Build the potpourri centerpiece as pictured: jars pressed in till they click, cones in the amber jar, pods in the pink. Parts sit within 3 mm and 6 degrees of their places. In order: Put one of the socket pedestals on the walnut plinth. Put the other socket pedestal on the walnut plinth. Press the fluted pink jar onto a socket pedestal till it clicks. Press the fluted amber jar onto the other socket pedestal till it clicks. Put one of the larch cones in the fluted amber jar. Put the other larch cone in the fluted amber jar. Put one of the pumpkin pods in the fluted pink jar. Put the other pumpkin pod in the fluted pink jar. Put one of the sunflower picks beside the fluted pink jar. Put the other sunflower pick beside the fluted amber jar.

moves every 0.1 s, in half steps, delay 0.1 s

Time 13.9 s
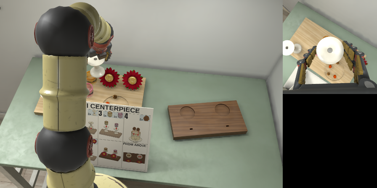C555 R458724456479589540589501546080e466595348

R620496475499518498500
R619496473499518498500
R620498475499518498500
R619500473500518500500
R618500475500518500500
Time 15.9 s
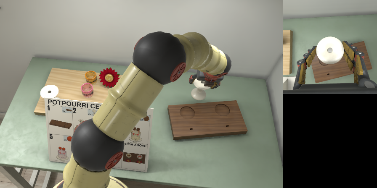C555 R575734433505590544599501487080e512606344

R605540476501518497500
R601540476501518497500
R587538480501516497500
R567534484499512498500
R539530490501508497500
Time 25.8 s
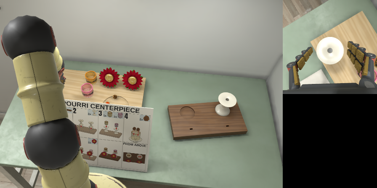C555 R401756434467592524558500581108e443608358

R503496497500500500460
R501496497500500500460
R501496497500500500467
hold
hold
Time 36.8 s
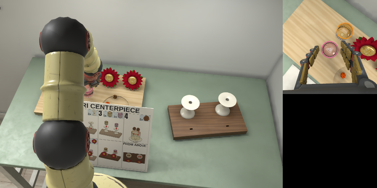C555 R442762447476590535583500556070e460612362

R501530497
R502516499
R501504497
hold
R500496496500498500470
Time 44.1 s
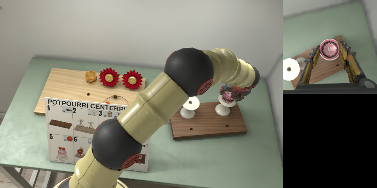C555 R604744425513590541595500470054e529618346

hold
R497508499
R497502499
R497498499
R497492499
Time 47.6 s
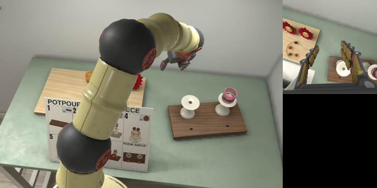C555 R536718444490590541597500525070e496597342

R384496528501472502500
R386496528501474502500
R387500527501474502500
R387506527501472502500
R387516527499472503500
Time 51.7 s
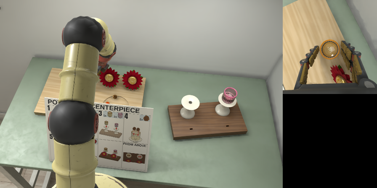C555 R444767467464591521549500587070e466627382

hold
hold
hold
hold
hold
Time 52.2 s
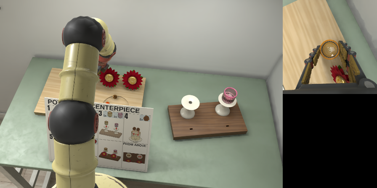C555 R444767467464591521549500587054e466627382

R503492497
R503476497
R501456497
R499438494500504500500
R497426488500508500500
R493410479500514500500
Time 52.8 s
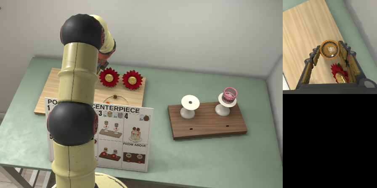C555 R444761467464591521550500586054e466622379

R489396470500520500500
R500390459500526500500
R519398448500528500500
R549418442498530501500
R574444435498530501500
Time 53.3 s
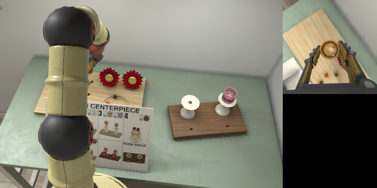C555 R444737459469591528565499576054e464604361

R593470434498528501500
R600486433498526501500
R600494435498526501500
R600498435499526498500
R602498434499526498500
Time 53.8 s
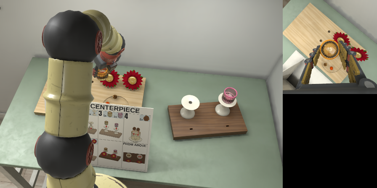C555 R465730443475590535582501558054e471594344

R603498436499524498500
R605498435497524499500
R605500435497526499500
R603498436499526498500
R604498438499524498500
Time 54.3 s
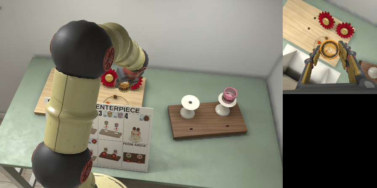C555 R491730427483591539592501539054e477591333

R606500443499524498500
R609502451497526499500
R613506458499526498500
R615506468499526498500
R617508478499526498500
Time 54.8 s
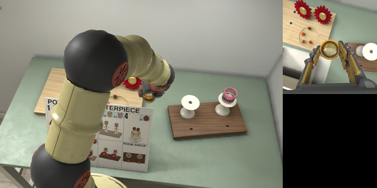C555 R517730414492590542598501518054e484590327

R619506488499526498500
R619510494499526498500
R617510498499526498500
R609510501499524498500
R597508504501522497500
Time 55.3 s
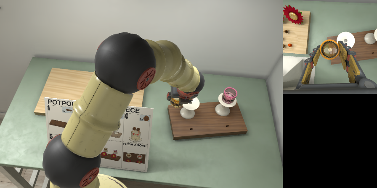C555 R547733412500591542600501497054e497594330

R567512508501514497500
R536512513501508497500
R510510509499504498500
hold
R499496498
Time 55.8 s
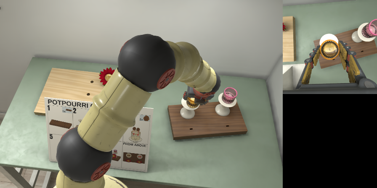C555 R562737414506591542599500486054e505599334

hold
hold
hold
hold
R495496498
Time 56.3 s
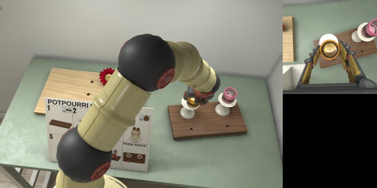C555 R562737414506591541599500486054e505599335

Re503494507
R495496498
hold
hold
hold
R497498514
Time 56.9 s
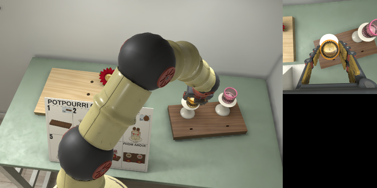C555 R562737414506591541599500486054e505598335

R498502531
R499508538
R498510527
R498510512
R498506501
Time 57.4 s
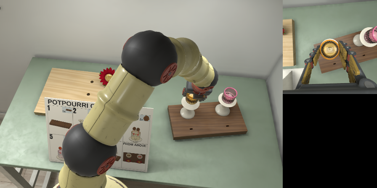C555 R562739421506591541599500486054e507601339

R498506496
R498508496
R497512499
R497514499
R497516499
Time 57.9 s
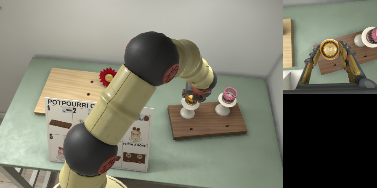C555 R562742421506591541599500486054e508603341

R497516497
R497512497
R497510497
R497504499
R497500499
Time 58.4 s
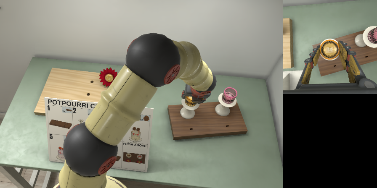C555 R562744421506591542599500486054e509604342

R497494499
R497490497
hold
hold
hold
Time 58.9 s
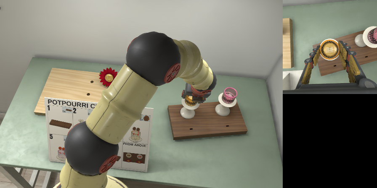C555 R562744421506591541599500486054e508603341

hold
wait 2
R497498499
R497502499502500499520
hold
R498498496500500500500
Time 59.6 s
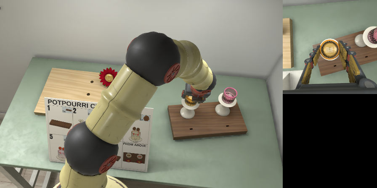C555 R562744421506591542599500486054e508604341

hold
hold
hold
hold
hold
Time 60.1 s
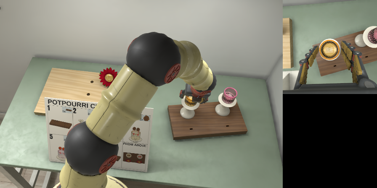C555 R562744421506591542599500486074e509604341

R497492497
R497472499
R497448499500500500464
R493432499
R481430502500496500500
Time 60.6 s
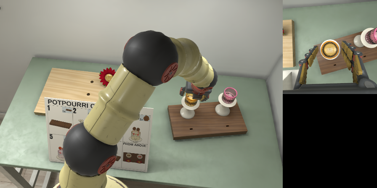C555 R562738421506591542599500486074e507601340

R451444508500490500500
R419462515500486500500
R397478518500482500500
R391486519500480500500
R391494519500480500500
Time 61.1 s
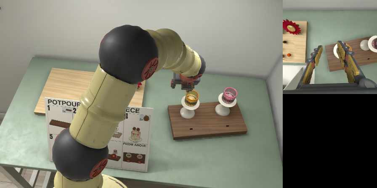C555 R545728424502591542600500496043e496594335

R391496519501480502500
R389500520499480503500
R389502520499480503500
R391512519500480500500
R392522518500478500500
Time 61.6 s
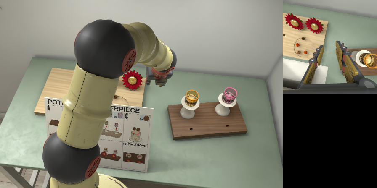C555 R517728430495591541599500513038e486592336

R397536518501478502500
R402548516501478502500
R412562514501480502500
R419568513501480502500
R425576513501480502500
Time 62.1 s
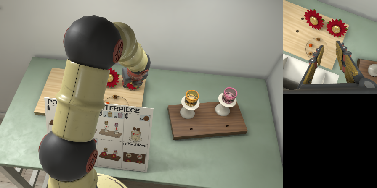C555 R493740435488591539595499530038e480595343

R430576510501480502500e489550561
R442568507501484502500e492544558
R457550506501488502500e493536544
R478526501e497526523
R493508499
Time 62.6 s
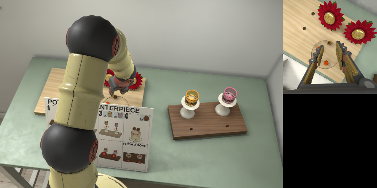C555 R478757437482591536590500543038e477605355

hold
hold
hold
hold
hold
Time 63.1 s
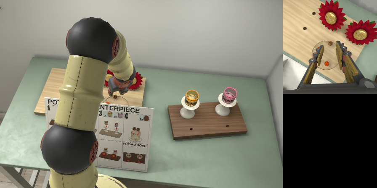C555 R478758437482591537590500543038e477607356

R504498498
hold
hold
R501496497
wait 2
R496512506494502496500
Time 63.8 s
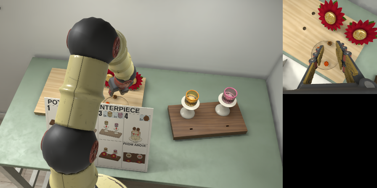C555 R478758438482591537590500543038e477607356

R492526517486506493500
R487542525481510491500
R485546526481510491500
R488546514486508493500
R495538504
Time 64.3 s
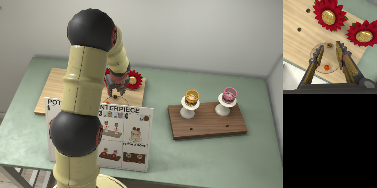C555 R476765442489596527592500538038e475610368

R500530496
R503522497
R501514497
hold
hold
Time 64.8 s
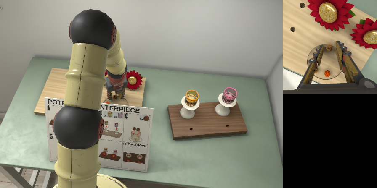C555 R475773443491597524593500537038e474615374

R501498497500500500474
hold
hold
hold
hold
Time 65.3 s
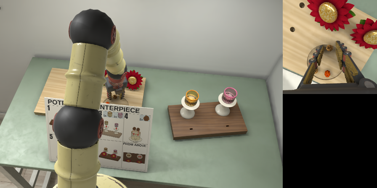C555 R475773443491597524593499536036e474615374

R499498498
hold
hold
R501492497
R506470498
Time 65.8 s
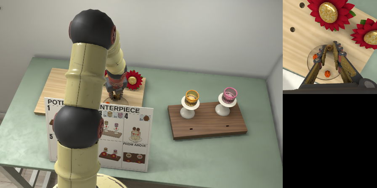C555 R475773443491597524593500537020e474615374

R511444495503502501490
R529420492505506502500
R546410485505512502500
R559404485508514503500
R564402486508514503500
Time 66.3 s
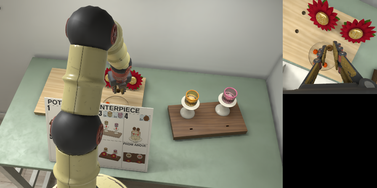C555 R481757441491595528595500531020e476606364

R565404485508516503500
R569406483507516501500
R576412480507516501500
R585422479507516501500
R594436477504518500500
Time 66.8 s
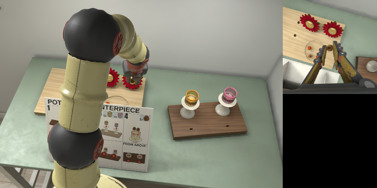C555 R499734437493593536598500519020e480594346

R603452475502518499500
R609470475500518500500
R612486471497516499500
R614496471493516499500
R614500471491516499500
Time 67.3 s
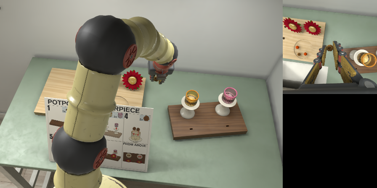C555 R525726431498592538600501504020e487591337

R614502471488516498500
R613506469484516498500
R613506469480516498500
R607508471478516499500
R588512477482512499500
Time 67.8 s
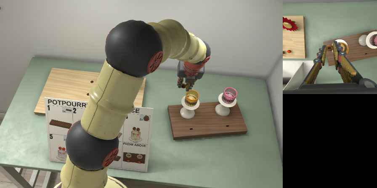C555 R554727424501597526600501491020e499596340

R560518483487510499500
R530524489
R508528494497502497500
R498520496
hold
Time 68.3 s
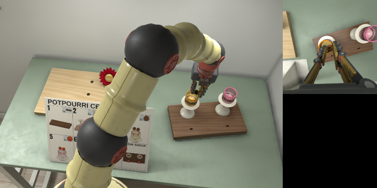C555 R565733421503598518599500485020e507601345

R499496498500500500500
R499496498
hold
R496498500
R491496499
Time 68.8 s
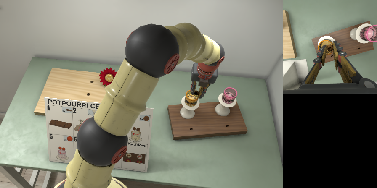C555 R565734421503598517599500485020e508602346

R488496498500500500514
R493496499500500500511
hold
hold
hold
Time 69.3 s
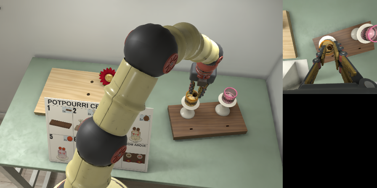C555 R564734421503598517599500485026e507602346

hold
R490486498500496500507
R475470498502488499500
R456462499504478500500
R436470499504470500500
